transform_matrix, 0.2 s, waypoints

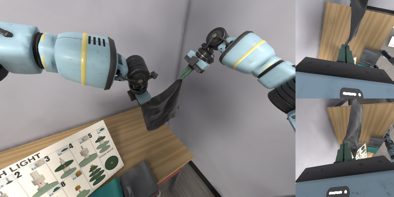R 609 -250 1244, 22 48 -85, -80 -41 -44, 2. L 501 -12 1158, 40 -4 -92, -84 -43 -35, 2. Base. Head -6 34. Camera 114 -9 1451, 82 -8 -57, -10 -100 0
right matrix: 0.561 -0.797 0.222 0.609 -0.776 -0.414 0.475 -0.250 -0.287 -0.439 -0.851 1.244; gripper: 0.002
left matrix: 0.377 -0.836 0.399 0.501 -0.904 -0.425 -0.035 -0.012 0.199 -0.347 -0.916 1.158; gripper: 0.002
base: 0.000 0.000 0.000
head: -0.099 0.601

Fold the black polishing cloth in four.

right matrix: 0.569 -0.789 0.231 0.609 -0.779 -0.428 0.459 -0.250 -0.263 -0.442 -0.858 1.220; gripper: 0.000
left matrix: 0.390 -0.839 0.381 0.500 -0.913 -0.407 0.037 -0.005 0.124 -0.362 -0.924 1.155; gripper: 0.000
